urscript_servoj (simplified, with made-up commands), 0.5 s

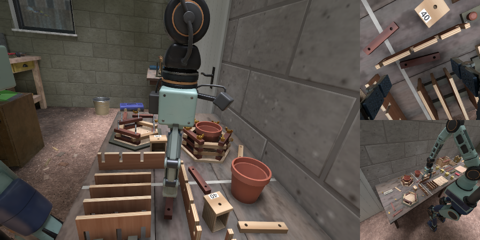R joints -12 43 -5 121 11 17 7, 426 56 90, 0 0 -100, -16 -99 0, 112. Torso joints 364. Base. Camera 379 -252 334, 16 91 -38, 99 -14 8
servoj([-0.2147, 0.7421, -0.0847, 2.1109, 0.1945, 0.2993, 0.1261])
rq_move(48)
set_torso([0.364])
set_base([0.000, 0.000, 0.0000])

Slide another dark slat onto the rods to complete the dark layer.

servoj([-0.2042, 0.7716, -0.0735, 2.1047, 0.2009, 0.2723, 0.1227])
